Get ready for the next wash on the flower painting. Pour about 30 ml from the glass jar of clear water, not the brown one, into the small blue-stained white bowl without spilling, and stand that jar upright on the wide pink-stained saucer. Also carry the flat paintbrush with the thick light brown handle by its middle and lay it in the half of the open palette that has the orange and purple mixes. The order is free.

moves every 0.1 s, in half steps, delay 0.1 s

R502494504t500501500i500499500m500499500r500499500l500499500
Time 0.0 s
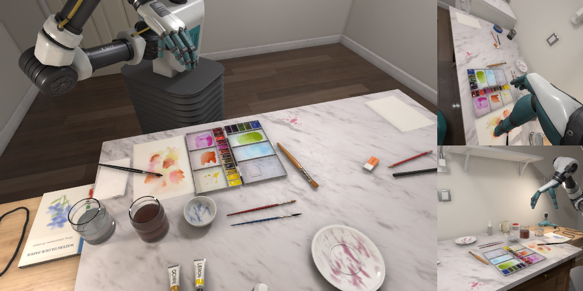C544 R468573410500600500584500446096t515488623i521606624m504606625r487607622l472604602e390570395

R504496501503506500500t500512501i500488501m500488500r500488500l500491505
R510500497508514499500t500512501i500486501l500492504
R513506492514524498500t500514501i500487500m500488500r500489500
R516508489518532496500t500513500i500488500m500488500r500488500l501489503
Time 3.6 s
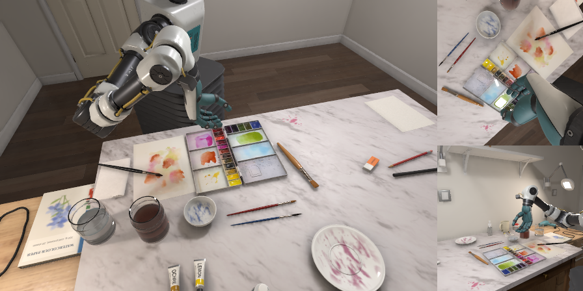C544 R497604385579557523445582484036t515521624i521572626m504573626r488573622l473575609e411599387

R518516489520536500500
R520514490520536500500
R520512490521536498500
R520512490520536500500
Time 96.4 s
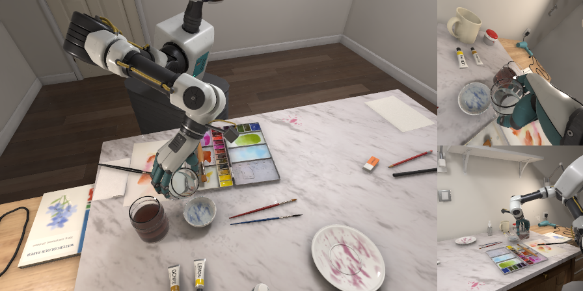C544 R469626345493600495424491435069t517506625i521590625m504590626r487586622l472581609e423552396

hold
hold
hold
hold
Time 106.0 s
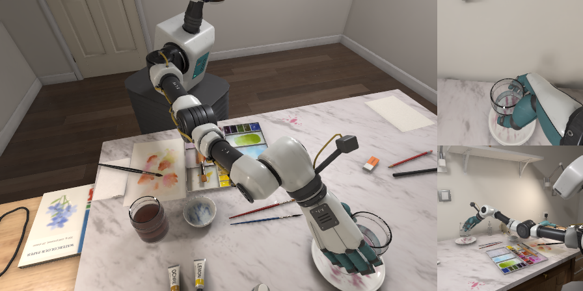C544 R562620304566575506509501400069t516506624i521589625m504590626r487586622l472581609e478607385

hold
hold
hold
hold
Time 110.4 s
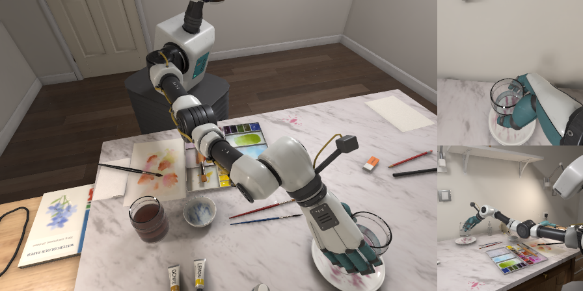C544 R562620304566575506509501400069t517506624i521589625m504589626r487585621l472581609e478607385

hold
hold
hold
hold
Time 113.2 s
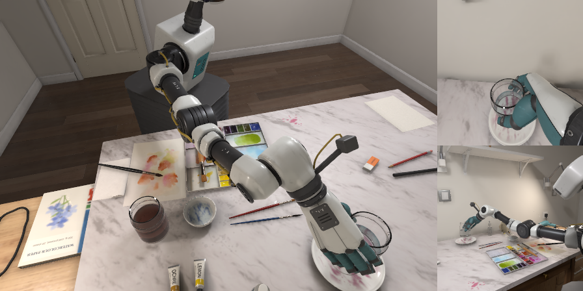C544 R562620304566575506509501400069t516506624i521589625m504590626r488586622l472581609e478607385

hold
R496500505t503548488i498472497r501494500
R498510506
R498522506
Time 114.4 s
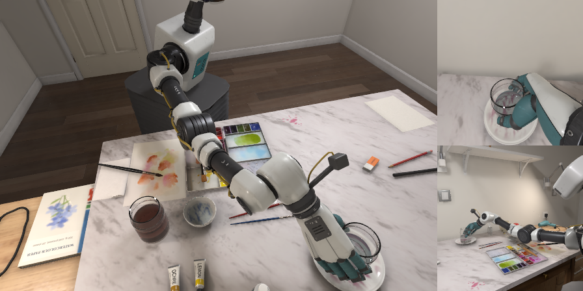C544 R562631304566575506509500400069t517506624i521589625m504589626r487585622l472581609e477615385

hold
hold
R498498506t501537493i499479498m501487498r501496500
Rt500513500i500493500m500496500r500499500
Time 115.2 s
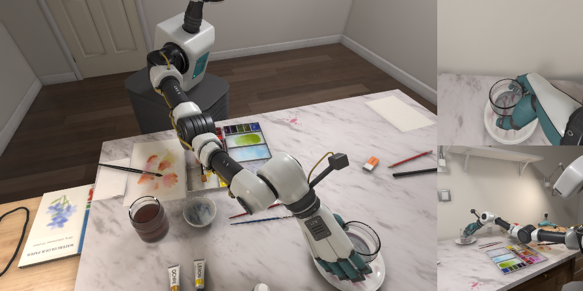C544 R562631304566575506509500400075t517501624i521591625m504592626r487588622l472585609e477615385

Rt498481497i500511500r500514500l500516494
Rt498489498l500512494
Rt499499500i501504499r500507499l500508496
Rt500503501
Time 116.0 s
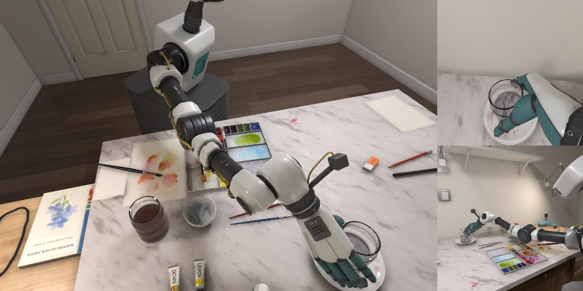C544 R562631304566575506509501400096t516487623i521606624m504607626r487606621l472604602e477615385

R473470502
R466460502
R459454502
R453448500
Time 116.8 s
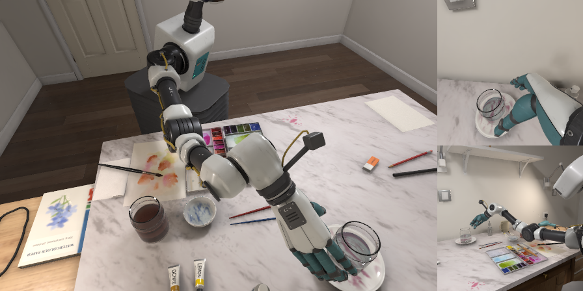C544 R546615303566575506509500400096t515488623i521606624m504607626r487606621l472604602e468615382

R463460500
R479474502
hold
hold
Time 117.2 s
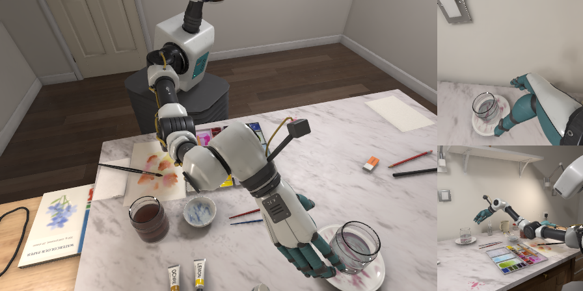C544 R540609302566575506509501400096t515488623i521606624m504607626r487606621l472604602e464612380

hold
hold
hold
hold
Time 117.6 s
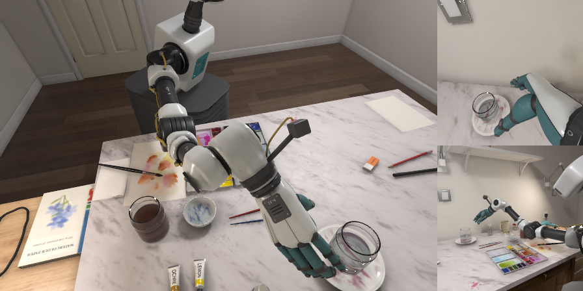C544 R540609302566575506509501400096t515488623i521606624m504607626r487606621l472604602e464612380

R500496503
hold
hold
R499494504
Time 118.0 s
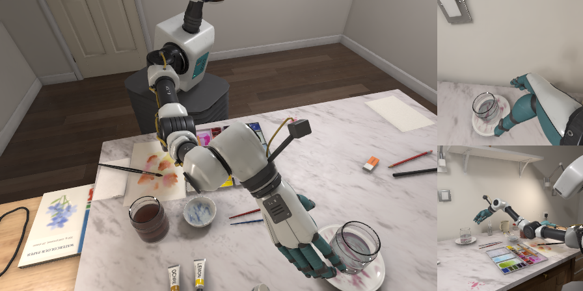C544 R540609302566575506509501400096t515488623i521606624m504607626r487606621l472604602e464612380

hold
hold
hold
hold
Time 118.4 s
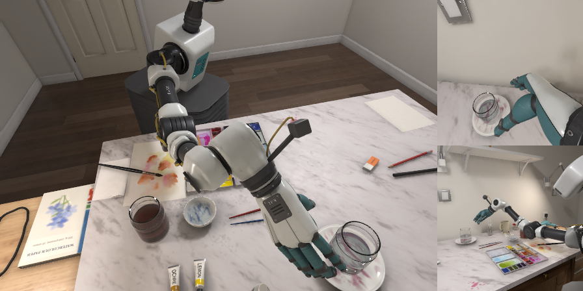C544 R540609302566575506509500400096t515488623i521606624m504607626r487606621l472604602e464612380

hold
hold
hold
hold
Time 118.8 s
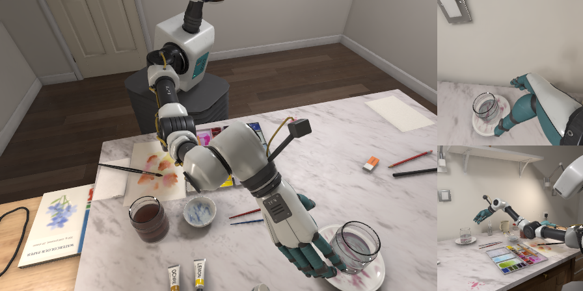C544 R540609302566575506509500400096t515488623i521606624m504607626r487606621l472604602e464612380

hold
hold
hold
hold
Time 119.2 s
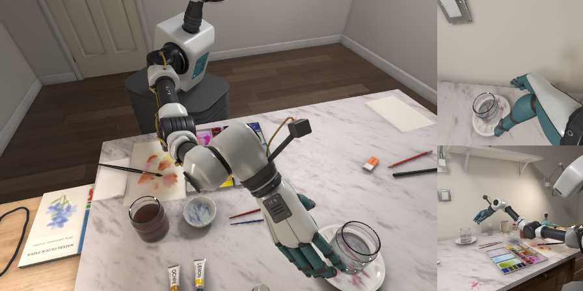C544 R540609302566575506509500400096t515488623i521606624m504607626r487606621l472604602e464612380

hold
hold
hold
hold
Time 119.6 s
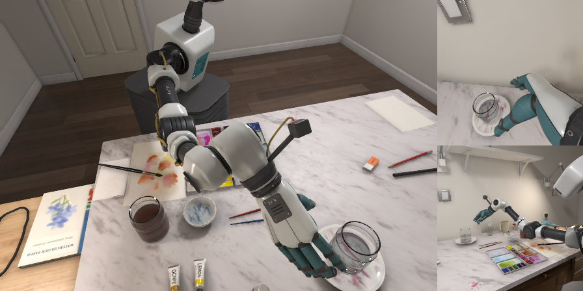C544 R540609302566575506509500400096t515488623i521606624m504607626r487606621l472604602e464612380

hold
hold
hold
hold
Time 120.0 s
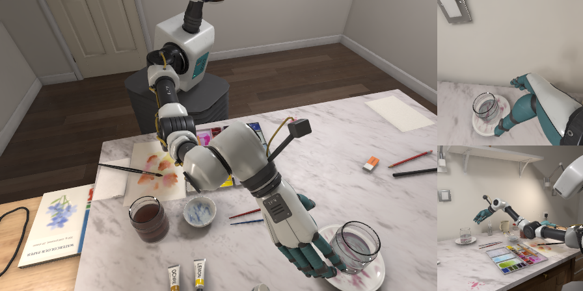C544 R540609302566575506509500400096t515488623i521606624m504607626r487606621l472604602e464612380

hold
hold
hold
hold
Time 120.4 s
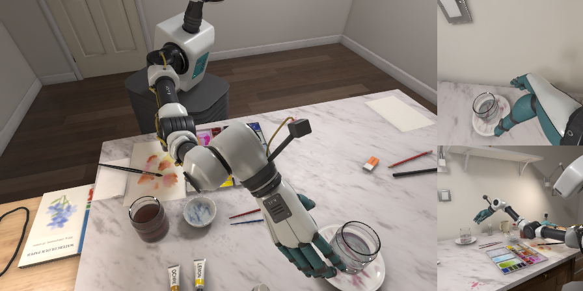C544 R540609302566575506509500400096t515488623i521606624m504607626r487606621l472604602e464612380

hold
hold
hold
hold
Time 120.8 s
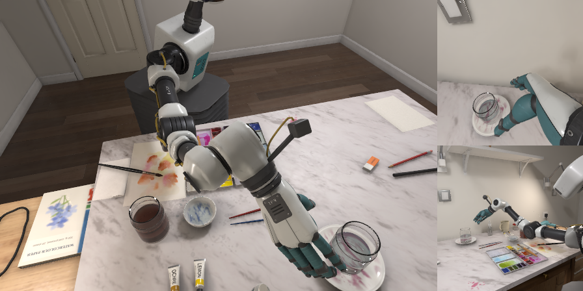C544 R540609302566575506509500400096t515488623i521606624m504607626r487606621l472604602e464612380

hold
hold
hold
hold
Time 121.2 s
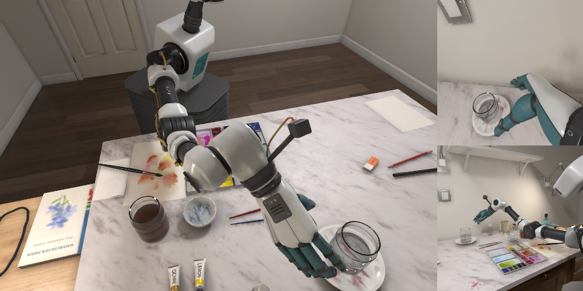C544 R540609302566575506509500400096t515488623i521606624m504607626r487606621l472604602e464612380

hold
hold
hold
hold
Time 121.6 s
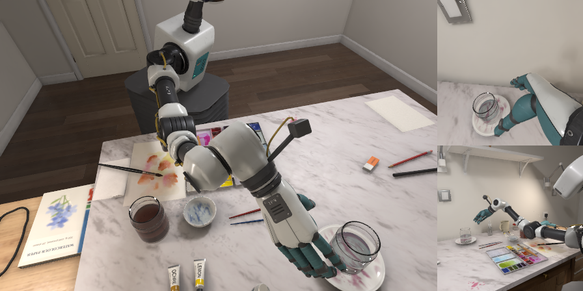C544 R540609302566575506509500400096t515488623i521606624m504607626r487606621l472604602e464612380

hold
hold
hold
hold
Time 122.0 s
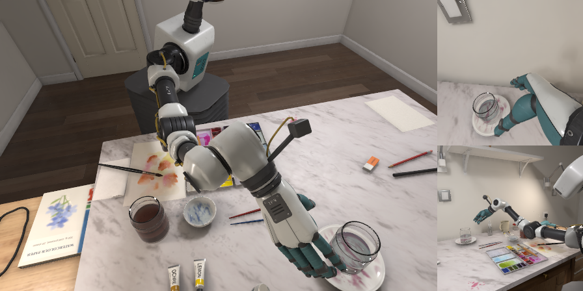C544 R540609302566575506509500400096t515488623i521606624m504607626r487606621l472604602e464612380

done
